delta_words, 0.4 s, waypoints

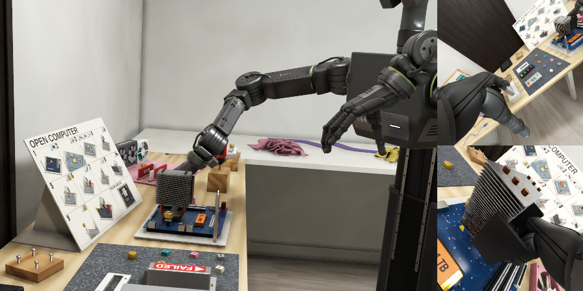R -93 451 1374, -1 100 0, -99 -1 -16, 11, tips 14 24 105, 13 57 105, 6 37 58, -8 35 53, -18 33 48. L 252 162 847, 0 100 0, 100 0 -4, 81, tips 13 10 103, 18 -89 104, 3 -90 105, -11 -90 102, -24 -88 86. Base. Camera 513, 1 20 98, 100 -6 0

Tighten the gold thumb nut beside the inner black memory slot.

R right 0 close 1t486502500i513498500m500500500r500500500l500500500 L right 0 B500500500
